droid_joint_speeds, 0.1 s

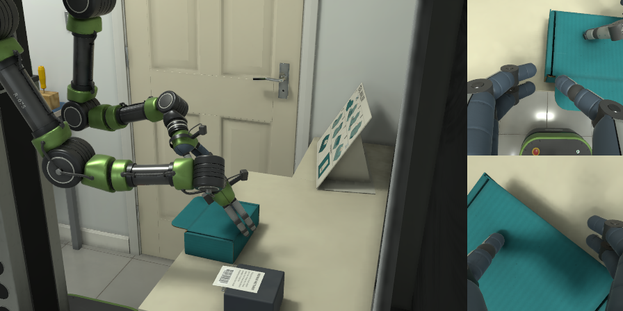R joints -9 20 76 52 -94 53, 619 -5 859, 37 37 -85, 64 -76 -5, 93, tips 0 -56 145, 12 54 147, -12 55 147. L joints -5 -17 124 41 -71 76, 484 121 914, 65 -3 -76, -5 -100 0, 21, tips 0 20 145, 12 -18 146, -12 -18 146. Torso joints 645. Base. Camera 968 -1191 1563, -27 88 -39, 95 30 1

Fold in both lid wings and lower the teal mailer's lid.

[0.00, 0.00, 0.00, 0.00, 0.00, 0.00, 0.38, 0.000, 0.000, 0.000, 0.000, 0.000, 0.000, 0.000, 0.000, 0.000, -0.67, 0.12, -0.23, -0.41, 0.47, 0.51, 0.84, 0.000, 0.000, 0.000, 0.000, 0.000, 0.000, 0.000, 0.000, 0.000, -0.001, 0.000, 0.000, 0.00]
